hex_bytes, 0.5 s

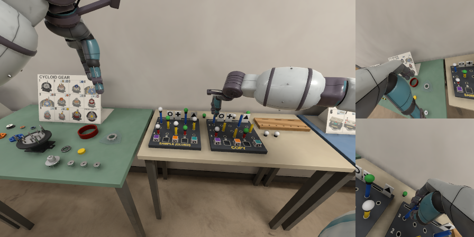R 217 419 676, -1 100 6, 7 -6 100, 0, tips 21 47 153, 34 70 155, 9 65 154. L -249 143 419, 0 100 0, 50 0 -86, 119, tips 22 14 152, 30 -130 154, 6 -130 154. Base. Camera 1351, 0 56 83, 100 0 0

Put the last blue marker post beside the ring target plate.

7F58008247A985B806FFF800800800800800800800800800800800800800800800000800800800800800800800800800800800800
